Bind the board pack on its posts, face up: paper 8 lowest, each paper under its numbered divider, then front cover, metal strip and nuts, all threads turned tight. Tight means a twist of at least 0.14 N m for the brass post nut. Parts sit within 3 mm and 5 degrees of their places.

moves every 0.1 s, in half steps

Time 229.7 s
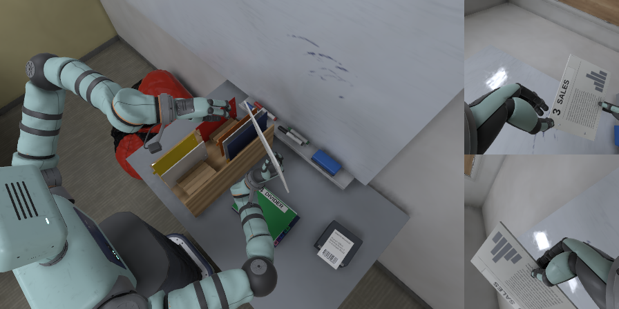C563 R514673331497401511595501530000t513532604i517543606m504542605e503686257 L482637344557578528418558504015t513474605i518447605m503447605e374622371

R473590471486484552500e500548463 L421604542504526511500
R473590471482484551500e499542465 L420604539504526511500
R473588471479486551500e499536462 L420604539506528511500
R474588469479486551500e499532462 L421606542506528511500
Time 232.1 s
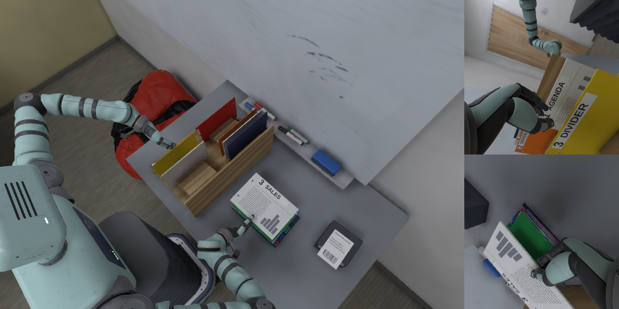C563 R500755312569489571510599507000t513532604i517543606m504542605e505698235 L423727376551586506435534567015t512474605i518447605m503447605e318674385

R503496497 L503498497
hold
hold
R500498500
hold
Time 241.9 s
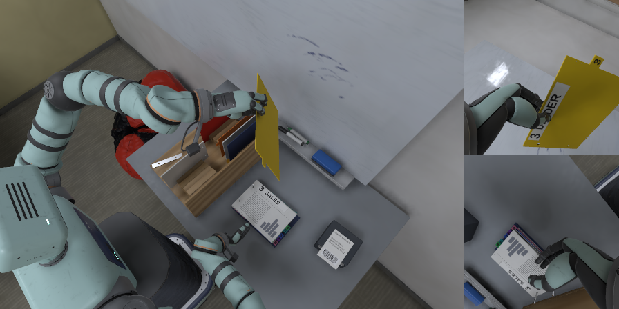C563 R495752303571516569490599488023t513522604i518556605m503557605e505696226 L505624338552579533418557494000t512465604i519456605m504454605e396618351

R519428527536516459500
R519428527534516458500
R519428527533518457500
R520428528530518454500 Lt502484493i498509496
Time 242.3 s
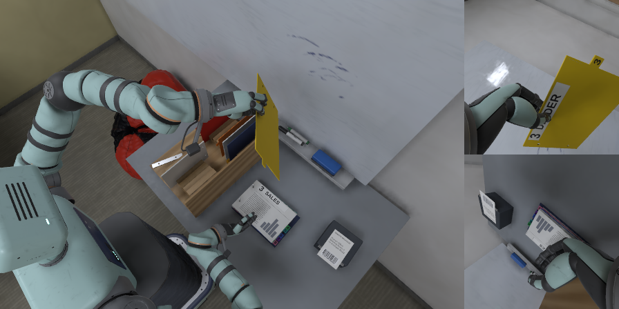C563 R500736309578476558521597512023t513522604i518556605m503557605e503704229 L505624338552579533418557494000t512465604i519456605m504454605e396618351

R522430530528518453500e487524539
R522428530527516451500
R522428530525516450500
R522428530522516450500
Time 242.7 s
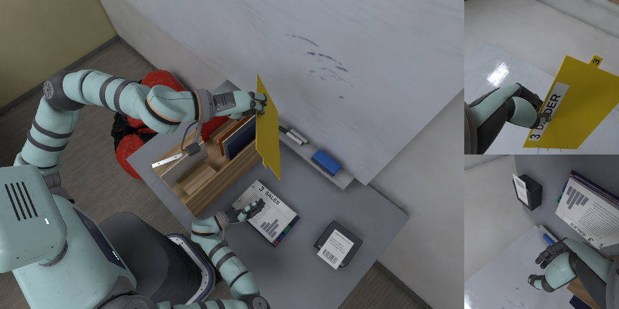C563 R506717316566435537560576526023t513522604i518556605m503557605e500708238 L505624338552579533418557494000t512465604i518456605m504454605e396617351

R523426528519516451500
R523426528519516451500
R525426530518516449500
R526426528515516449500e503470548
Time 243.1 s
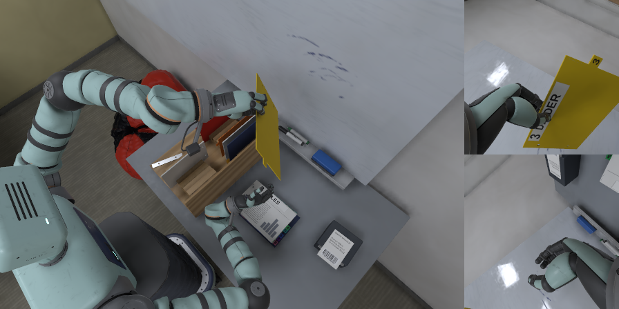C563 R511702321543412521584548526023t513522604i518556605m503557605e500706247 L505624338552579533418557494000t512465604i518456605m504454605e396617351

R526426528512516450500e503464548 Lt503484494
R527424527509516450500e503462545
R527424527509516450500e501460544
R527422527508516448500 L496496499
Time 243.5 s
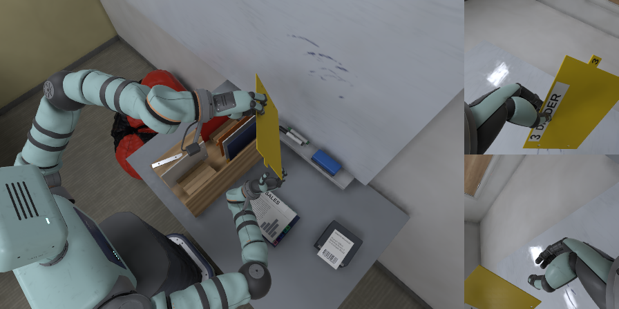C563 R516686327507401510598509517023t513522604i518556605m503557605e500697257 L505624338552579533418557494000t513465604i518456605m504454605e396618351

R527420527504516447500
R524422524501516450500
R521422521501514456500
R511424518500512463500
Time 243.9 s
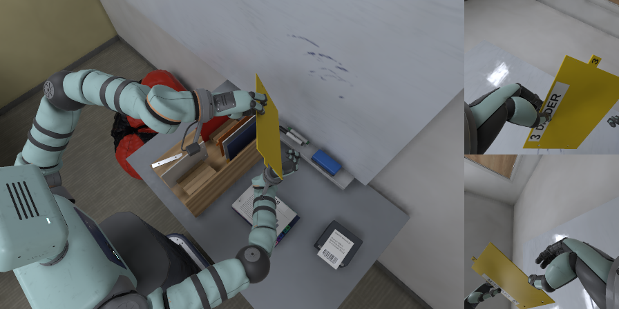C563 R521667333467406508594467504023t513522604i518556605m503557605e499688266 L505623338552579533418557494000t513465604i518456605m504454605e396617351

R495432512500508479500
R483442507499504492500
R480452504
R482462503t500504501i500495500m500497501
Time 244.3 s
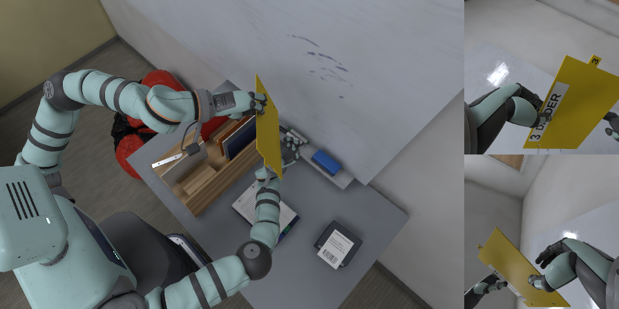C563 R519656335461409510592461501022t513522604i518556605m503557605e500680267 L505623338552579533418557494000t513465604i518456605m504454605e396617351

R486472501m500496501
R490482502t500504500i500495500m500496500e498484506
R493490502t500506500i500494500m500494500
R496494499t500506500i500495500m500494500
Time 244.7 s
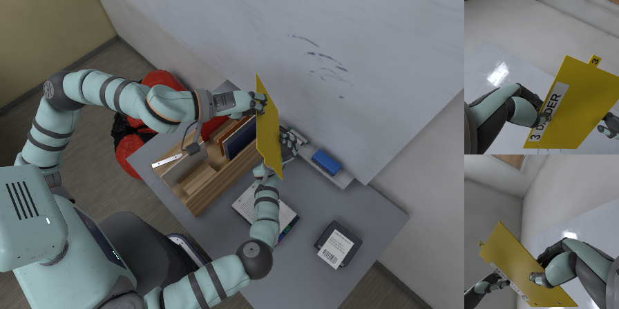C563 R517653335461408510592461501010t513527605i518549606m503551606e501676267 L505623338552579533418557494000t513465604i518456605m504454605e396617351

Ri500494500m500495500
Rt500506500i500494500m500494500
Rt500506500i500494500m500494500
Rt500506499
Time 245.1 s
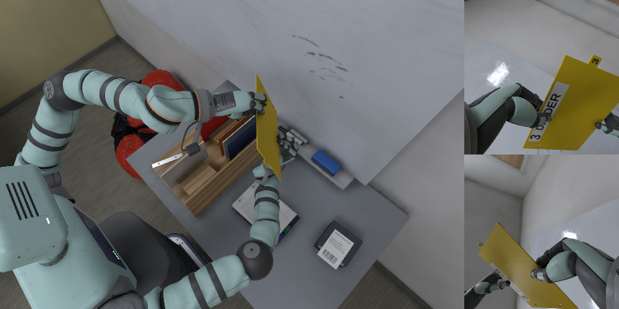C563 R518653335461408510592461501000t513532605i518544606m503544606e501676267 L505623338552579533418557494000t513465604i518456605m504454605e396617351

Rt501510496i499492497m500498498
Rt502522489i498486493m500495496
Rt504532482i498480489m501491494
Rm501492495
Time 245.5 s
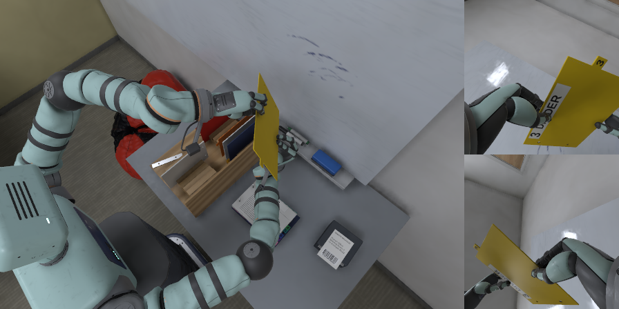C563 R518653335461408510592461501000t513534604i518542605m504543604e501676267 L505624338552579533418557494000t513465604i518456605m504453605e396617351

Rt504533482i497480489m501490495 Lt502490496i499505498m500504498
Lt500498500i500501500m500501500
Ri498478488 Lt500501500i500499500m500499500
Lt500501500i500498500m500498500
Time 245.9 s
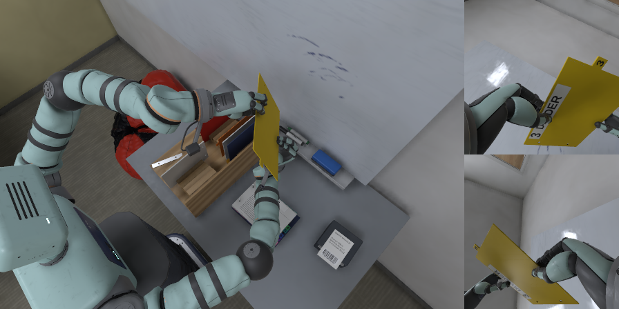C563 R518653335461408510592461501000t513534604i518542605m507543605e501676267 L505623338552579533418557494001t512467605i518455605m503452606e396617351

Lt500501500i500498500m500498500
Lt500502500i500497500m500497500
Lt501508499i500493500m500494500
Rt506532482m497489494 Lm500496500
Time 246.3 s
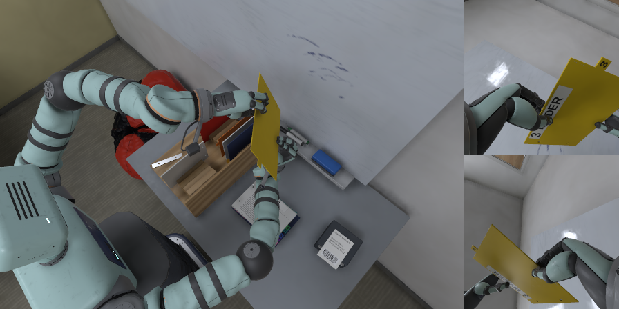C563 R518653335461408510592461501000t513534604i518542605m507543605e501676267 L505623338552579533418557494010t513471605i518450605m503448606e396617351

Lt500505500
Lt500502500
L493492496
Rm500490495 L484480491i499500500
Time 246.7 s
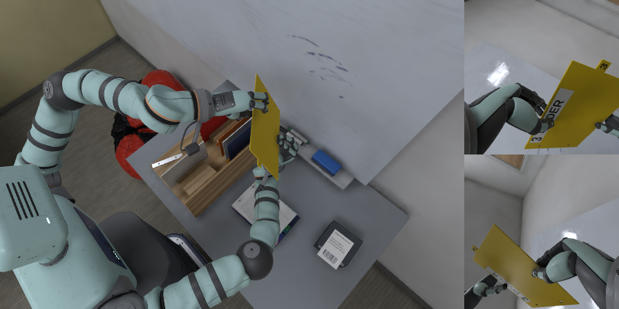C563 R518653335461408510592461501000t512534604i518542605m504543605e501676267 L504623338552579533418557494015t513475604i518447605m503447606e395617351

R494502498500498503500 L475472492500502500500
R490518494501494514500 L469476496502506501500
R485538490500490527500m503492496 L468500512502512504500
R478558486500486540500 L474544541503518505500
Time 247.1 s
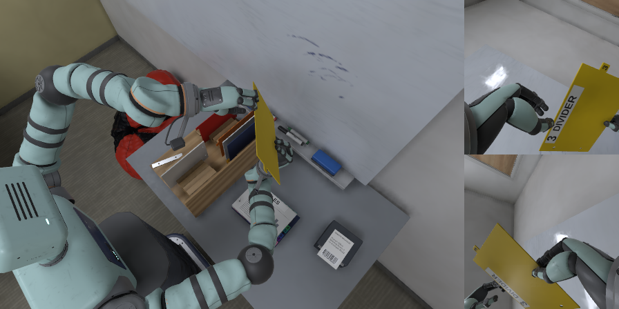C563 R516659333475403508597475507000t512534604i518542606m502543605e501680265 L499621339553579531417555500015t513475604i517447605m503447606e391616354

R475572483498482548500 L482580564503524508500
R476578482495480551500m501490494 L486598573503528508500e474562578
R476578479494480553500 L486602573503530508500
R474576478492482552500 L486600570503528508500
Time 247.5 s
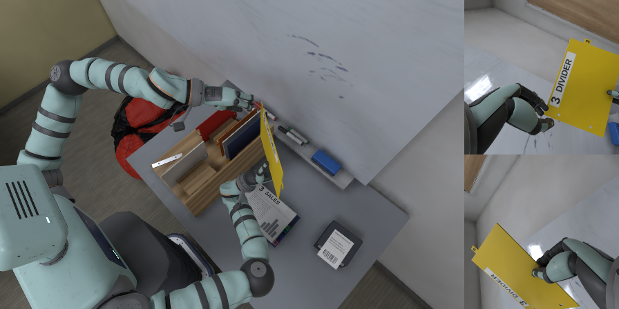C563 R512678329514402511596516521000t513534604i518542606m503543605e502691258 L496644355553582522416550520015t513475604i517447605m503447606e385629371

R474578475489482552500e498542469 L486600568506528508500
R476578476488480550500 L487602566506528508500
R476580476485480551500 L489604567506526508500
R479580476483482549500 L490604569508526507500
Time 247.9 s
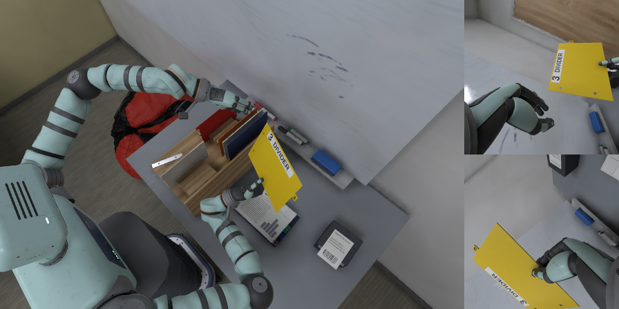C563 R509694325545414524581551530000t513534604i518542606m503543605e502700250 L494664368553584516418545537015t513475604i517447605m503447606e381647382

R480578474481482549500 L489604567509526505500
R480578474479480548500e506504463 L487606566509526505500
R480580474478480547500e509492465 L489604565509526505500
R481580476475482547500e511486467 L490604563509526505500
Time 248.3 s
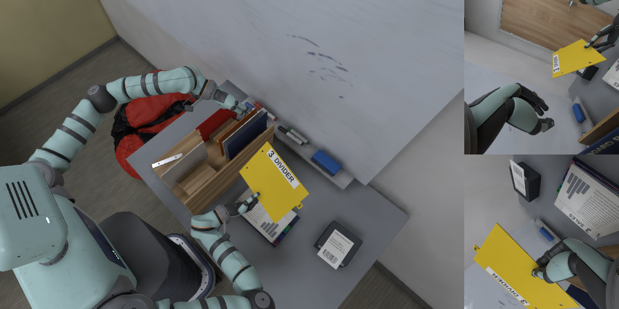C563 R505714321567441545551581529000t513534604i518542606m503543605e503702240 L492688383552585510426539554015t513475604i517447605m503447606e382669386

R481580476470482546500e512478468 L492602557507524504500
R483582477469480545500e512470471 L492594546506520502500
R484582476469480542500e512464474 L492576530506514502500
R486580477467482540500 L495550514504506501500
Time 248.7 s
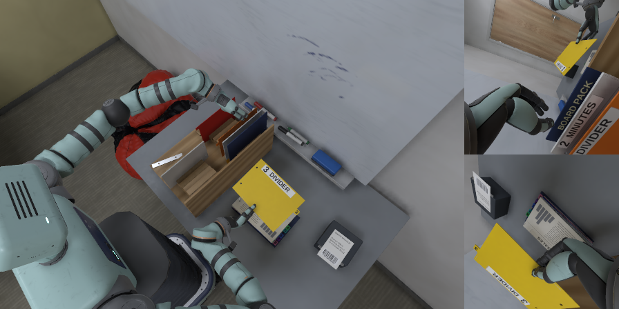C563 R501737316573483566513599510000t513534604i518542606m503543605e505697233 L491711394551586505435535567015t513475604i517447605m503447606e387682382

R489578479471484536500 L497528503
R491570486479488524500 L497510497
R494556492487492515500 L497500497
R497540497
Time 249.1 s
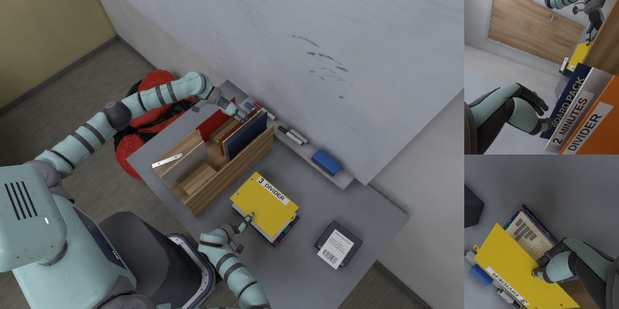C563 R500751313569504573497600497000t513534604i518542606m503543605e506695231 L491714394551586505435534567015t513475604i517447605m503447606e388684381

R498524499
hold
R496498499
hold
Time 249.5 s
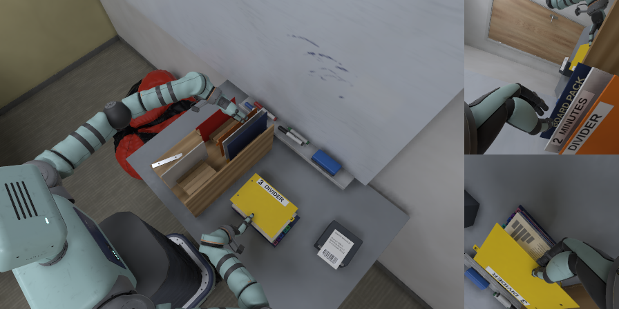C563 R499755313568505573496600497000t513534604i518542606m503543605e505696231 L491714394551586506435534567015t513475604i517447605m503447606e388684381

hold
hold
hold
R501496498 L498496499
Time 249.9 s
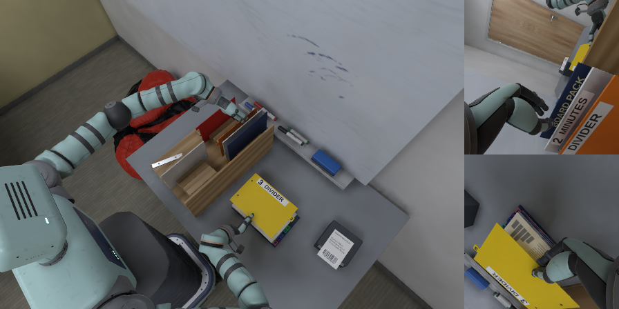C563 R499755313568505573496600497000t513534604i518542606m503543605e505696231 L491714394551586506434534567015t513475604i517447605m503447606e388684381

L500496497
hold
Rm501491495
hold
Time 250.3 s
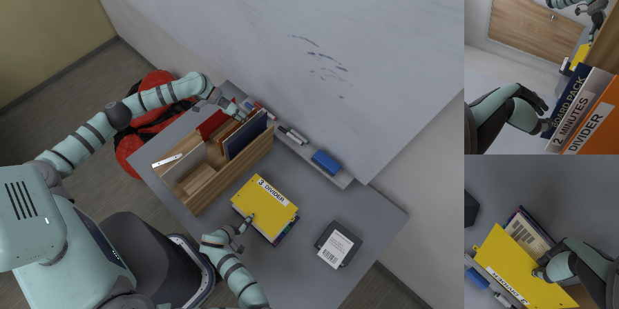C563 R500755313568505573496600497000t513535604i518542606m504543605e505696231 L491713394551586506434534567015t513475604i517447605m503447606e389684381

hold
R498500499498500499500 L497506497
R500504497497500497500 L497516497
R501508496496500499500 L497526497
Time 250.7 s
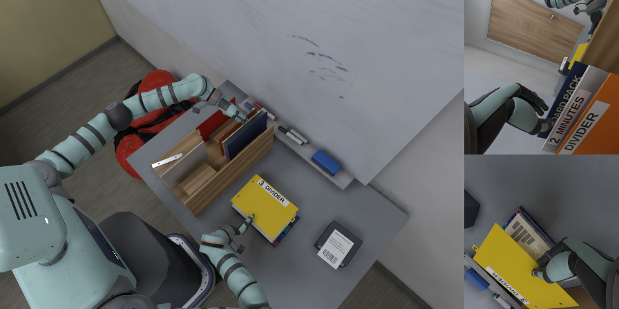C563 R500756313568506573497600495000t513535604i518542606m505543605e505696231 L491716394551586506435534567015t513475604i517447605m503447606e389685380

R504512495494498498500 L498530496
R503512497494498498500 L501524493
R500508497496500499500 L504514490
R500506497 L505512491
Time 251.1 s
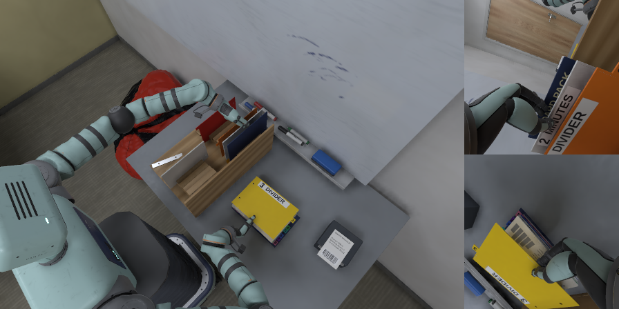C563 R501759313568508573498600492000t513535604i518542606m505543605e505697232 L492721393551586506435534567015t513475604i517447605m503447606e390689379

R500506497 L502514494
R498504499 L498516496
R498502499 L498516496t500499500i500501500m500502500
L497508497t500495500i500505500m500506500
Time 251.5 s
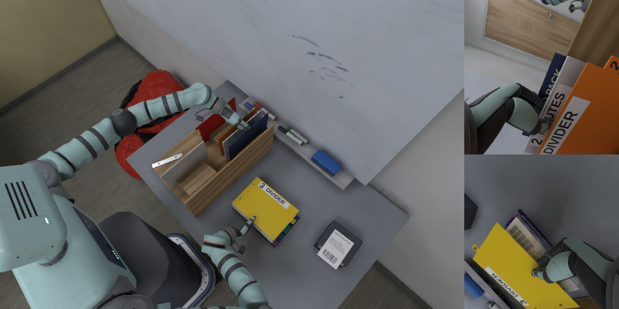C563 R501760312568508573498600491000t513535604i518543606m505543605e505698232 L493726392551586506435534567014t513474604i517447605m503448605e391691377

R497500500
Lt500495500i500505500m500506500
R497498500 Lt500496500i500505500m500506500
R496500499 Li500505500m500506499
